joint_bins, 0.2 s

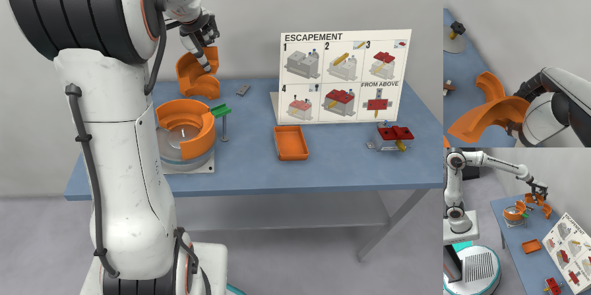R joints -3 10 103 -23 31 -17, 707 -6 1072, 9 -32 -94, 96 28 0, 25, tips 21 43 176, 34 89 178, 8 89 177, -14 61 79, -31 60 72. Torso joints 522. Base. Camera -69 -130 1538, 67 7 -74, 8 -100 -1

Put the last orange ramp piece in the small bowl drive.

130 113 144 179 125 60 19 128 129 128 127 127 128 128 128 128 128 128 128 128 128 128 128 128 128 128
